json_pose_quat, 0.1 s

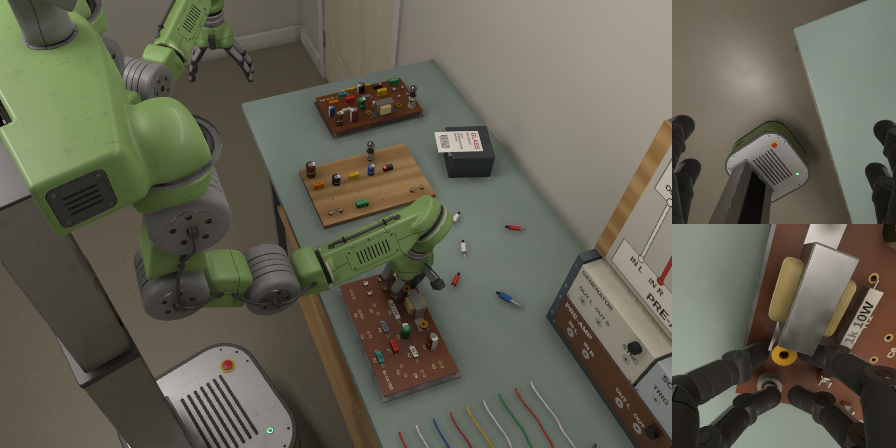R 471 -257 46, 0 16 -99, -100 -3 0, 20, tips 18 -18 146, 18 18 146, -18 10 144, -18 -10 144. L 441 447 190, 0 0 -100, 80 -60 0, 126, tips 18 74 147, 18 -74 147, -18 -74 147, -18 74 147. Base. Camera -60 -759 1124, 37 52 -77, 81 -59 -1
{"right": {"position": [0.471, -0.257, 0.046], "rotation": [0.057, -0.715, 0.694, 0.058], "gripper": 0.020, "thumb": [0.018, -0.018, 0.146], "index": [0.018, 0.018, 0.146], "middle": [-0.018, 0.010, 0.144], "ring": [-0.018, -0.010, 0.144]}, "left": {"position": [0.441, 0.447, 0.190], "rotation": [0.001, -0.893, -0.450, -0.001], "gripper": 0.126, "thumb": [0.018, 0.074, 0.147], "index": [0.018, -0.074, 0.147], "middle": [-0.018, -0.074, 0.147], "ring": [-0.018, 0.074, 0.147]}, "base": [0.000, 0.000, 0.000]}

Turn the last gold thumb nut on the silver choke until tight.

{"right": {"position": [0.468, -0.258, 0.046], "rotation": [0.050, -0.788, 0.610, 0.064], "gripper": 0.021, "index": [0.018, 0.019, 0.147], "middle": [-0.018, 0.018, 0.146], "ring": [-0.018, -0.018, 0.146]}}
